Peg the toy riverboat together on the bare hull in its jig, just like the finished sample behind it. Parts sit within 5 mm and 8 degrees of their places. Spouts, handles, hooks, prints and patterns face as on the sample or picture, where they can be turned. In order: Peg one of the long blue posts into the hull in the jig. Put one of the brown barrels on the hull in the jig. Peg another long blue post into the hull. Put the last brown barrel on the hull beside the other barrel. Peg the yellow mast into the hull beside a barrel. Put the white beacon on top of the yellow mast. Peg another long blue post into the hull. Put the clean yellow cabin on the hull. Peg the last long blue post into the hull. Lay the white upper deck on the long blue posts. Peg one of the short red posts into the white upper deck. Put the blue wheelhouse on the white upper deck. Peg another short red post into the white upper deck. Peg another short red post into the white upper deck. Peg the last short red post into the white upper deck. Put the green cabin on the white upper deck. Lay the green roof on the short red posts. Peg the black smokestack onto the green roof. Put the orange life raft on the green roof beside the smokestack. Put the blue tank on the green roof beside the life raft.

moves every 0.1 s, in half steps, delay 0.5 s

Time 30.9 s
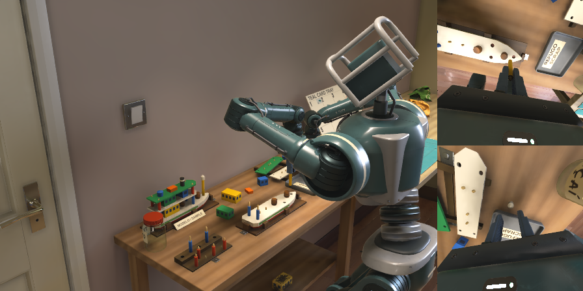C521 R590695678500600500598500479031e662616680 L562675625500600500567500574009e514600571

hold
hold
hold
hold
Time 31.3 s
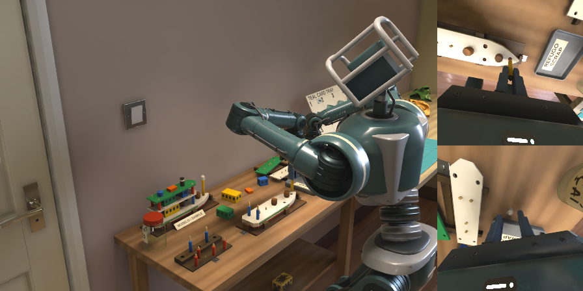C521 R591697679500600500597500477031e662617680 L563679626500600501568500573009e515603572

R500506500 L497508499
R500514500 L497516499
R500522500 L499520498
R500528500 L500520500
R500524500 L500520500
R500516500 L500520500
L500524500
L500528500
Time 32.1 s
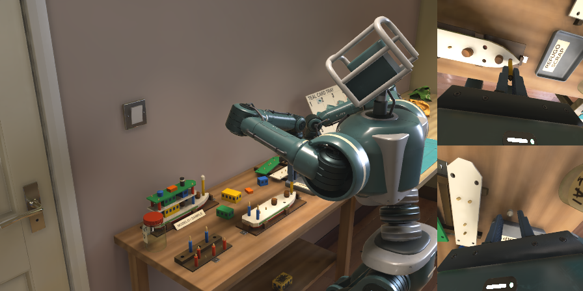C521 R591700679500600500597500478031e661618680 L562682625500600500568500573009e514604572

R498500501500500500469
L499518498
L499516498
hold
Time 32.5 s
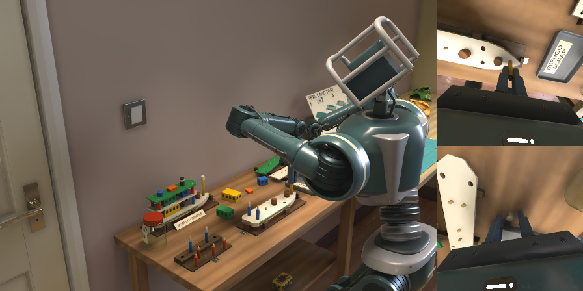C521 R591704679500600500597500477031e660619680 L562684626500600501568499573009e514606573

hold
hold
hold
hold
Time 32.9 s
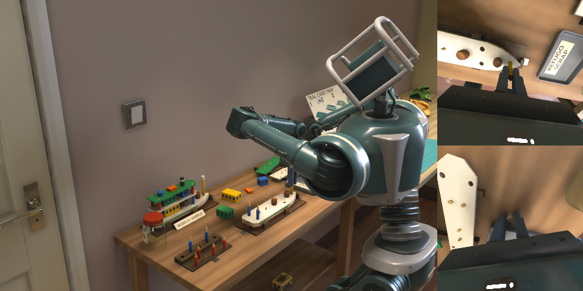C521 R591704679500600500597500477014e660619680 L562685626500600501568499573009e514607573

L499508498500500500511
L499502498e502492499
R500488500 L498494501
R498472496500498500500 L501492502
R494450488500492500500 L501484502
R489436474502486499500 L500472500
R480432456500476500500 L498458496
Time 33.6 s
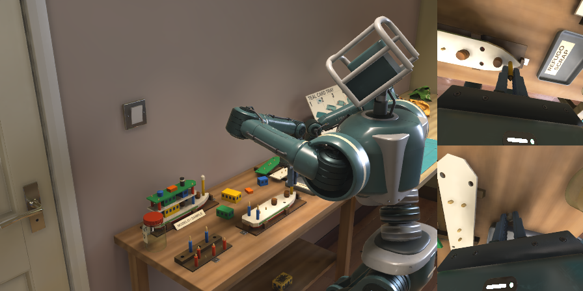C521 R591704679500600500597500477013e660619680 L562686625500600501568500573020e515606573

R470436441499468498500e471468501 L494448492500502500500
R465446435499464498500e461468502 L477454481500506500500
R466456434500464500500e455474500 L457468464498512501506
R466466434500464500500e453478500 L438480444498518501500
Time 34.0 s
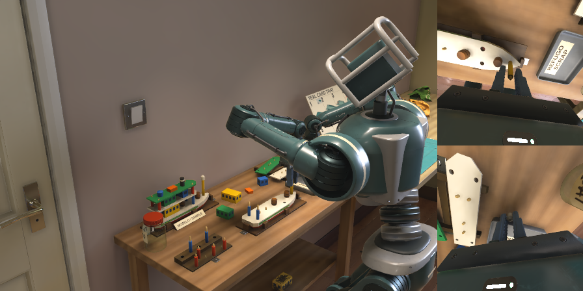C521 R590696677500600501598500482013e661616680 L562683626500600501568499573020e515604572

R466470434500462500500e447478498 L425488433500522500500
R466474434500464500500 L418494427500524500500
R465476435500464500500 L418498427498524501500
R465478435497464499500 L418502427498524501500e464510399
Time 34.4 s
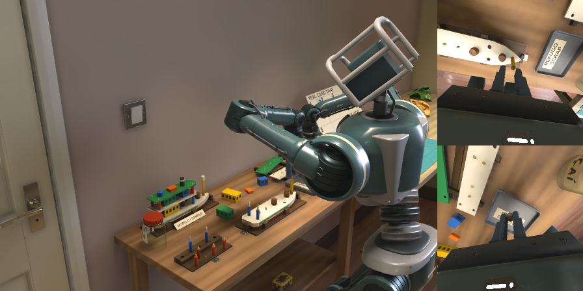C521 R583682664500600501600500506013e654609680 L559673622500600501570499571020e510599565

R466478434497464499500 L417502426497524499500e472508393
R466480434500464500500 L418504427498524501500
R467484436500464500500 L418506427500524500500
R468494442500466500500 L418506427498524501500
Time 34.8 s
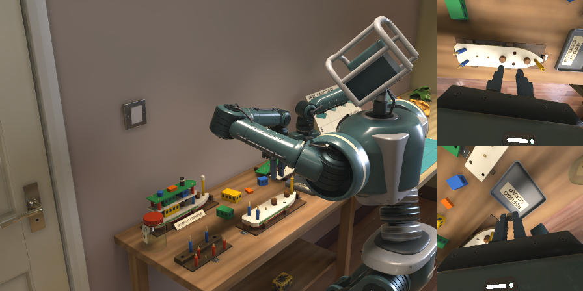C521 R576676649500600501594500534013e641605679 L542671607500600501581499558026e499600544

R472502449500470500500e448492482 L418508427498524501500
R483512466500480500500 L418508427498524501500
R492516484 L418510427498524501500
R497512495498498501500 L417512430498524501500e520524420
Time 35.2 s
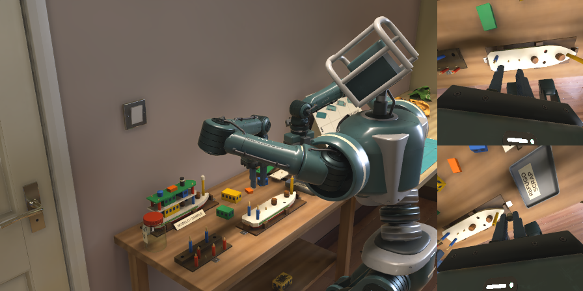C521 R568671635500600501581499559013e627602676 L524671591500600501591500542026e494603520

L420514431500524500500e523522427
L427518436500522500500e522524442
L439524446498518501500e518516460
L460526466499512503500e511512477
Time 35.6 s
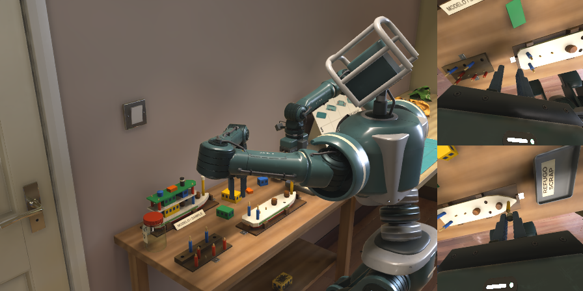C521 R563672625501600501568499573013e619602673 L505673574500600500597500525026e496610498

R501500502 L481522485
L495512494500502500500
L500504500
hold
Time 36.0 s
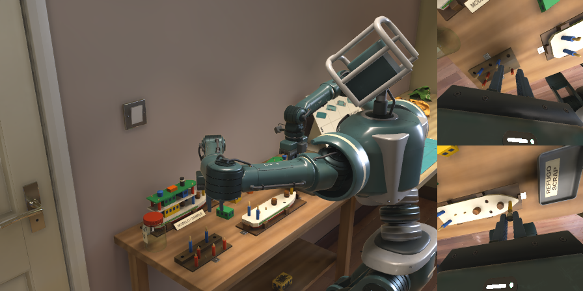C521 R563673625500600500568500573013e619602673 L489677559501600500600499508026e500615485

hold
R500510500
R498518501501500502500
R500522500
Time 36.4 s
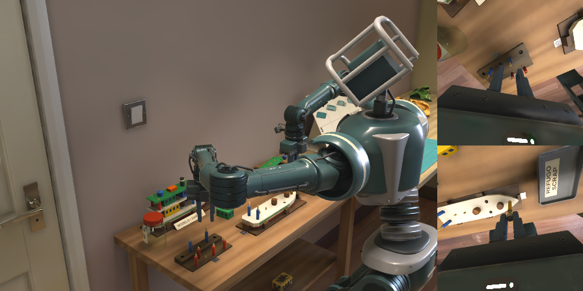C521 R563673625500600500568500573013e619602673 L485681556500600500600500504026e501616483

R500524500
R500524500
R500524500
R500520500
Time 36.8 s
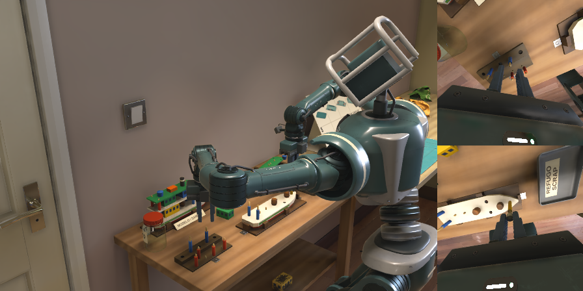C521 R563675625500600500568500573013e619603673 L485681556500600500600500504026e501616483

hold
hold
hold
L498500501
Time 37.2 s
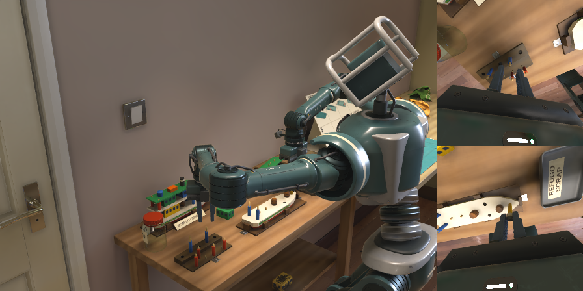C521 R563678625499600501568500573013e618605674 L485681556500600500600500504026e501616483

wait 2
R501510502500500500511
R500502500
hold
R500494500
R500486500
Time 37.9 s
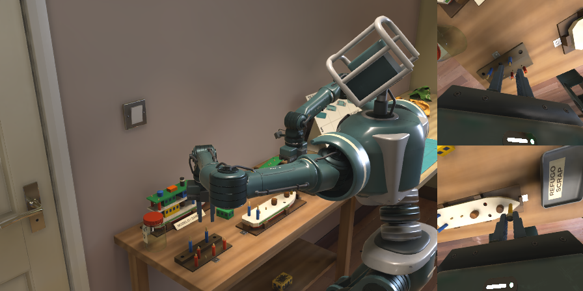C521 R563678625499600501568500573013e618605673 L485681556500600500600500504026e501616483

R498474501
R489468501500506500500
R479470504500516500500
R469482505500526500500
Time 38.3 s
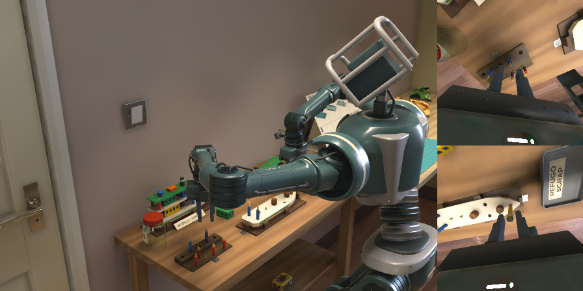C521 R563679625499600501568500573024e618605673 L485681556500600500600500504026e501616483

R458494506500532500540
R452502507500534500540
R451506509500534500540e469498482
R453510508500536500540
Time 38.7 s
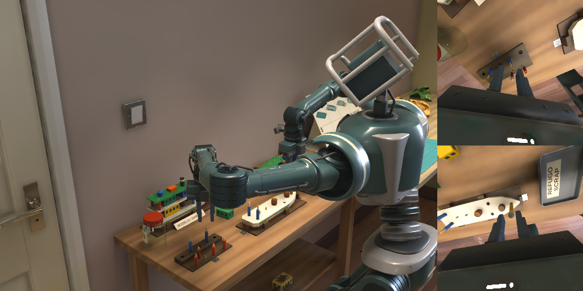C521 R560672625499600501572500569024e617602673 L485681556500600500600500504026e501616483

R453512508500536500534
R453514508500534500500
R453516508501536502500
R453516508501536502500
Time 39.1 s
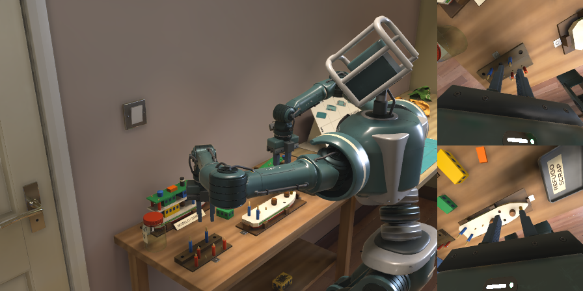C521 R550672627500600501587500549048e611602669 L485681556500600500600500504026e501616483

R453516508498534501500
R453518508498534501500
R453518508501534502500
R452518507501536502500
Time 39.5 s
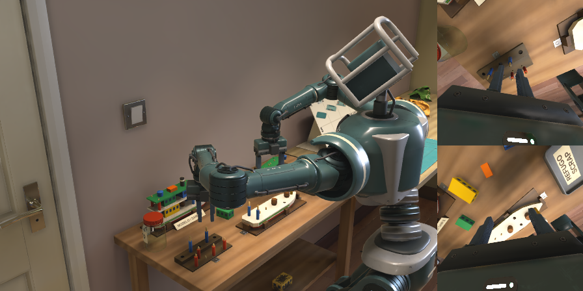C521 R540675628500600501597500523082e604604665 L485681556500600500600500504026e501616483

R454518506500536500500
R453520508500536500500
R453522508500534500500
R453524508501534502500
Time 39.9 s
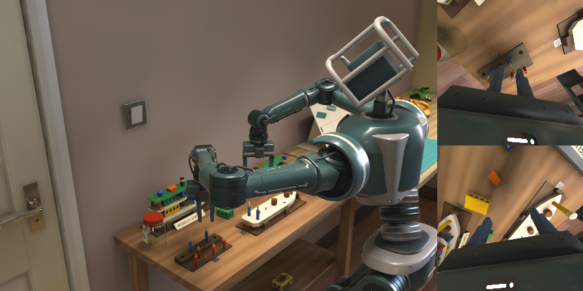C521 R529679630500600501600500496082e596608661 L485681556500600500600500504026e501616483

R454526508501534502500
R454530508499534503500
R459534508498530501500
R473532505500520500500
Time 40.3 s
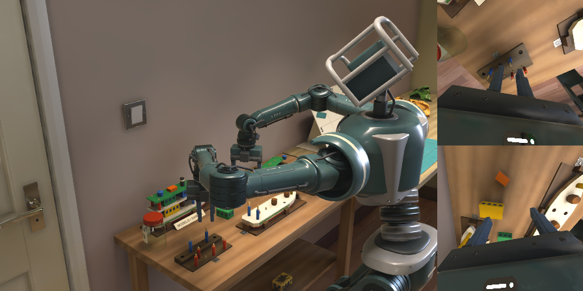C521 R519683632501600501595500469082e589612654 L485681556500600500600500504026e501616483

R487524502
R496514502501502502500
hold
hold
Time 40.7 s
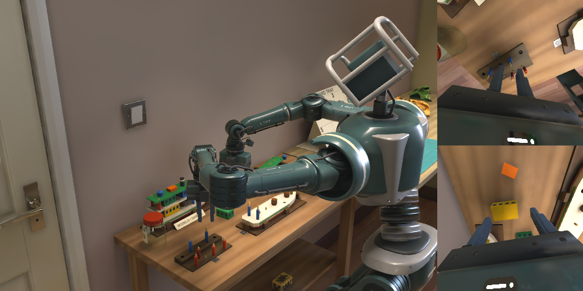C521 R509690634500600500584500446082e582620645 L485681556500600500600500504026e501616483

hold
hold
R498506501 L500508500
R498516501500502500500 L500518500
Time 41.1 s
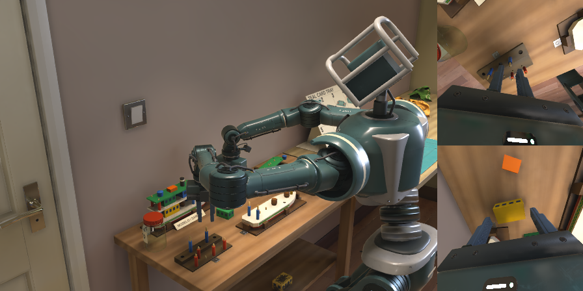C521 R507694634500600500582500442082e580622643 L485681556500600500600500504026e501616483

R497528499 L500532500
R500534500 L500544500
R500530500 L500550500
R500520500 L501548502
L500536500
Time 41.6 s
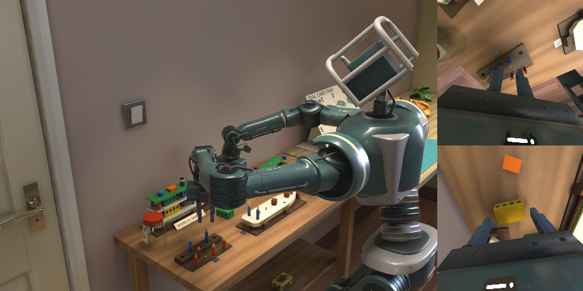C521 R507695634500600500581500442082e580623643 L485683556500600500600500504026e501617483

R500502500 L498522501
L500510500
L500502500
hold
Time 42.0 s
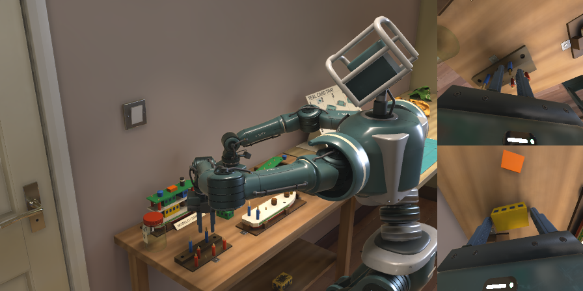C521 R507701634500600500581500442082e580627642 L485693556500600500600500504026e500619485

R500500500500500500460 L500500500500500500474
R500500500500500500460
R500500500500500500460
R500500500500500500460
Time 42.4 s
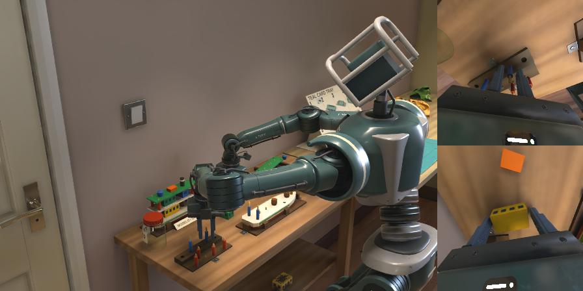C521 R507702634500600500581500442082e580627642 L485696556500600500600500504026e500619486

R500500500500500500490
R500500500500500500490
R500500500500500500490
hold
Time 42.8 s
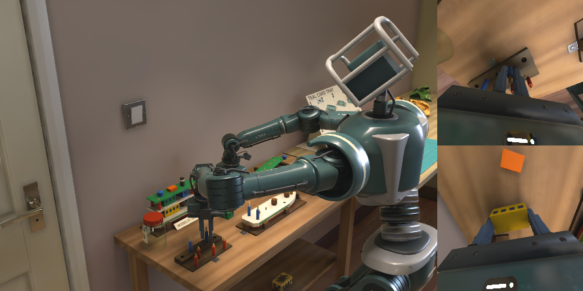C521 R507702634500600500581500442066e580627642 L485696556500600500600500504010e500619486

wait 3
R502490499500498500500 L500486500
R509478500 L500470500
R529468503500492500500 L505450504500498500500
R551464508500484500500 L514434513500494500500e501480502
R577464510500478500500e557444572 L533430530500488500500e494472519
R593468511499474498500 L550436549498482501500
R600472512499472498500 L562450560500478500500
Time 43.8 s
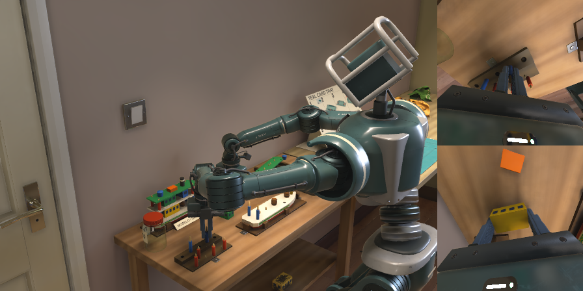C521 R507700634500600500582500442065e580625643 L485694556500600500600500504009e500619485

R603476512499472498500 L571464569500476500500
R605478512499472498500 L578474573500472500500e480466580
R603478512501470497500 L578482573501472497500e485466584
R603480512501470497500 L578486573502472499500e490470590
